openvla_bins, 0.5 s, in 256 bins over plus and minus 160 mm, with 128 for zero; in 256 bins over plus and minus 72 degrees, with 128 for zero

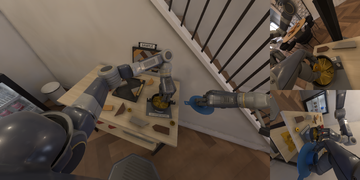R 369 68 482, 8 14 99, -99 -9 9, 45, tips 15 15 124, 23 75 126, 6 75 126, -10 43 56, -22 42 51. L 166 48 551, 1 68 73, -21 -71 67, 25, tips 16 -25 125, 24 -64 125, 6 -64 125, -10 -40 66, -21 -39 59. Base. Head 20 47. Camera 557, 0 -68 -73

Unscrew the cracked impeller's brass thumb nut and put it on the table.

128 128 128 128 128 128 80 128 128 128 128 128 128 128 128 128 128 128 128 128 128 128 127 127 129 128 67 62 19 129 116 125 127 133 128 127 134 126 128 128 123 128 127 125 128 128 128 128 128
